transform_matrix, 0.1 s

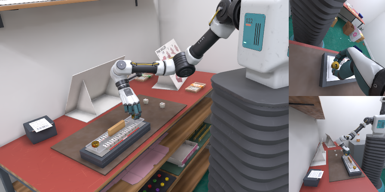R 380 -386 87, 0 0 -100, -16 99 0, 23, tips 15 28 124, 24 66 125, 6 66 124, -10 40 62, -21 39 55. Base. Camera 641 618 637, -28 -87 -40, -94 33 -7
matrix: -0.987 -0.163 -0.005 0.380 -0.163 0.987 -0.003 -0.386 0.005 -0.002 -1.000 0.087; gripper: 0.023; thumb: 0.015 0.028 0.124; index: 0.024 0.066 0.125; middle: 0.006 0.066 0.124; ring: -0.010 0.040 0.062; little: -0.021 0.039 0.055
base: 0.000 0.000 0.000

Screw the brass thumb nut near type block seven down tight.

matrix: -0.979 0.203 -0.004 0.379 0.203 0.979 -0.005 -0.386 0.003 -0.006 -1.000 0.087; gripper: 0.007; thumb: 0.015 0.036 0.122; index: 0.023 0.060 0.124; middle: 0.006 0.064 0.124; ring: -0.009 0.040 0.059; little: -0.020 0.040 0.054
